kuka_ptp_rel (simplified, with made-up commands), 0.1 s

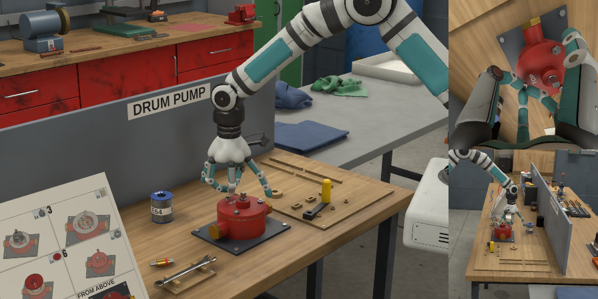R joints -1 36 96 0 48 -84, 629 10 936, -1 -1 -100, 9 100 -1, 8, tips 0 -12 133, 94 -30 143, 8 10 133, -7 9 133, -94 -30 142. Torso joints 701. Base. Camera -1 1384 1613, 40 -85 -35, -91 -42 -1

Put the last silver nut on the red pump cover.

PTP_REL {A1 0.02, A2 0.25, A3 -0.33, A4 0.56, A5 0.19, A6 -1.12}
GRIP(0.0)
